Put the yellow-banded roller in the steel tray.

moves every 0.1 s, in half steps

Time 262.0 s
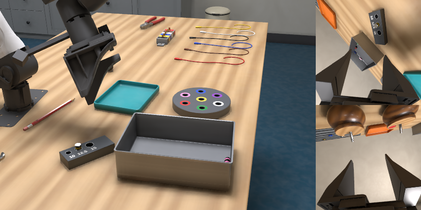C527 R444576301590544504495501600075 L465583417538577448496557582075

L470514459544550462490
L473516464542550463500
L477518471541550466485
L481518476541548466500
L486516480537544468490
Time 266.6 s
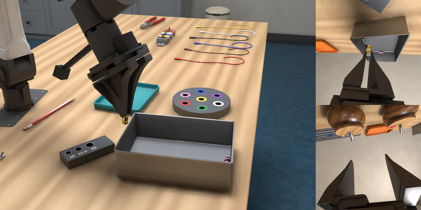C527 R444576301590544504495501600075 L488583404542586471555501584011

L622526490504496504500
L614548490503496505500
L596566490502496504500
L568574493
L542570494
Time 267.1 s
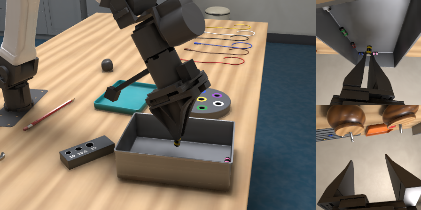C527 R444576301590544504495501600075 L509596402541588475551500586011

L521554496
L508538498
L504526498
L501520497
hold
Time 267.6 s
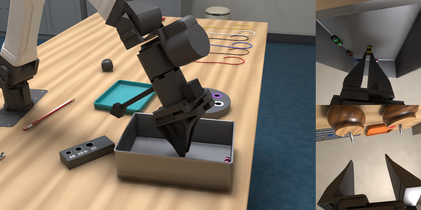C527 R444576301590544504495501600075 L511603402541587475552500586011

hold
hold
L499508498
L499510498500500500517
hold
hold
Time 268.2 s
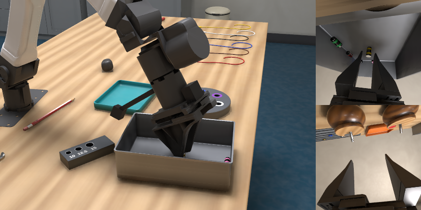C527 R444576301590544504495501600075 L511604402542587475552500586028

hold
L502500499500500500517
L502482499
L500458500500500500520
L492426506
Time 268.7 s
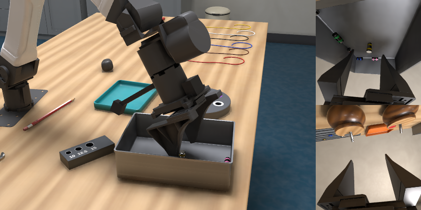C527 R444576301590544504495501600075 L511599402542587475552500586065

L481400512500500500511
L464394523
L451402532
L444422535
L449442532
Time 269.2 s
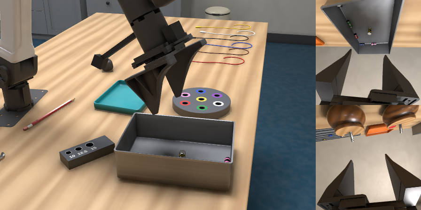C527 R444576301590544504495501600075 L502578408542587474552500586075

L464470523
hold
hold
L496498502
hold
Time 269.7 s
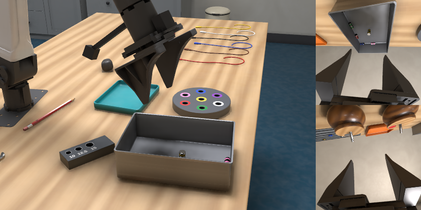C527 R444576301590544504495501600075 L499575409542587475552500586075

hold
hold
hold
hold
hold
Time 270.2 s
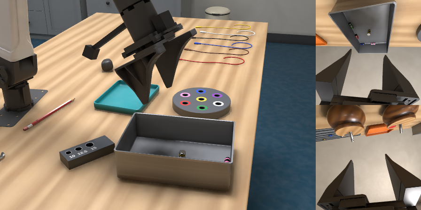C527 R444576301590544504495501600075 L499575410542587475552500586075

done
